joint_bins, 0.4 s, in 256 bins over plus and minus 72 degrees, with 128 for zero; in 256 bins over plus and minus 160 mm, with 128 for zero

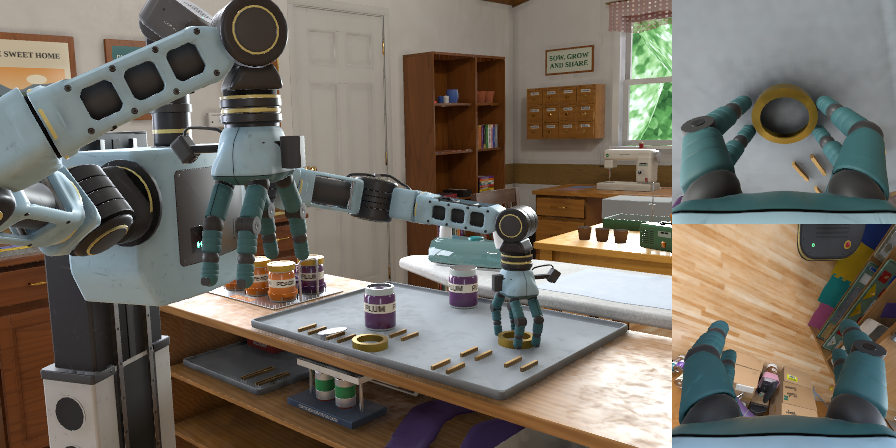R joints 129 76 -98 115 -68 113 132, 368 -331 315, 0 0 -100, 0 100 0, 112, tips 19 -66 131, 19 66 131, -19 66 131, -19 -66 131. L joints 68 54 -74 69 79 -83 136, 543 402 26, 0 0 -100, 54 -84 0, 67, tips 19 41 131, 19 -42 131, -19 -41 131, -19 41 131. Torso joints 702. Base. Camera 686 -939 445, -35 92 -14, 94 35 -4

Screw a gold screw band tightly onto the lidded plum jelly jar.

128 128 128 128 128 128 128 255 128 128 128 128 128 128 128 128 128 128 128 128 128 128 128 128 128 128 128 130 128 124 128 128 132 128 128 133 128 128 124 128 128 128 128 128
